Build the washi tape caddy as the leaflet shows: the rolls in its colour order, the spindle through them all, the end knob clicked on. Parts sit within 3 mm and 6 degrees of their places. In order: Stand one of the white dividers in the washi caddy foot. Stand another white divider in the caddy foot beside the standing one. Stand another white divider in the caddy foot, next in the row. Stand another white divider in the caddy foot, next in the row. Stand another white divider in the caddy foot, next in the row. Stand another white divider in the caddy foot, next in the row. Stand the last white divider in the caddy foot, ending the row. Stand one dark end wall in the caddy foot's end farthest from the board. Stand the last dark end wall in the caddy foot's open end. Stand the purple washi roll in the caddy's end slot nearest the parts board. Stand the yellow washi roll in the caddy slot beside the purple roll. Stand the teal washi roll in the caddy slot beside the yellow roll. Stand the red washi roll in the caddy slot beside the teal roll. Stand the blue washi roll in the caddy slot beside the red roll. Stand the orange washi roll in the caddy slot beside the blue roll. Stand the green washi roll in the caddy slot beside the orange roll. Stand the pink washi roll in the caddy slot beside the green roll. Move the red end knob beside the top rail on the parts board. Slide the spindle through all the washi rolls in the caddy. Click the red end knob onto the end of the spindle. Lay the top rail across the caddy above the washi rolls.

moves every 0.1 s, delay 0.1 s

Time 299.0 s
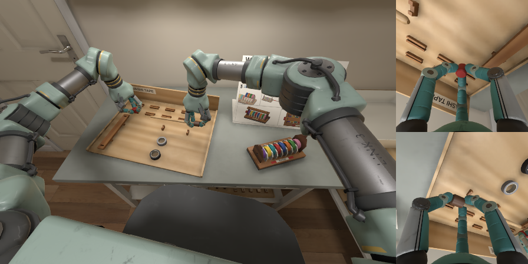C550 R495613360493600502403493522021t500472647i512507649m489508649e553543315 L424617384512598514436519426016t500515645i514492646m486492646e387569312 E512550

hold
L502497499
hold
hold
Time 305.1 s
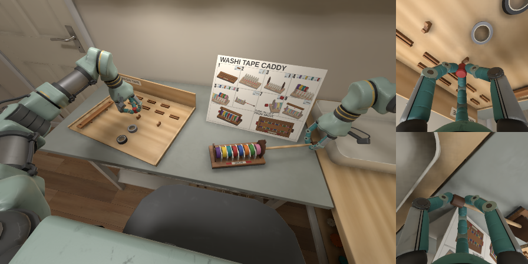C550 R612623340491600499401491491021t500472647i512507649m489508649e629544273 L424617385512598514436519426016t500516645i514492646m486492646e386569313 E512550

hold
hold
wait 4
R500499499
R499500500501502499500
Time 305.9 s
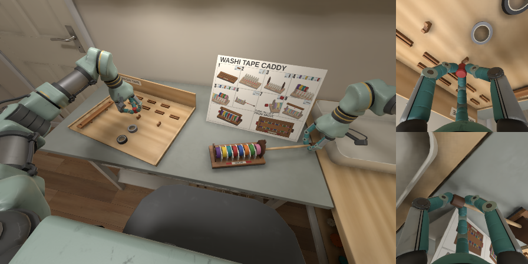C550 R612624340491600499401491491021t500472647i512507649m489508649e629545274 L424617385512598514436519426016t500516645i514492646m486492646e386569313 E512550

R498500500
R496500500
R495499499500501499500
R494499499
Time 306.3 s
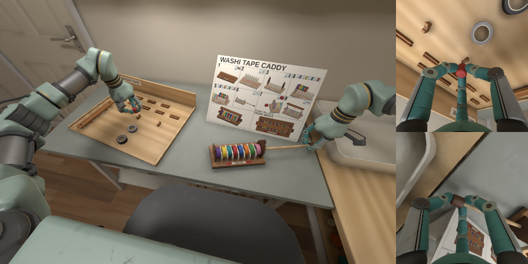C550 R611625341492600500401492492021t500472647i512507649m489508649e629545274 L424617385512598514436519426016t500516645i514492646m486492646e386569313 E512550

R494499498
R494499498
R493498498
R493498498
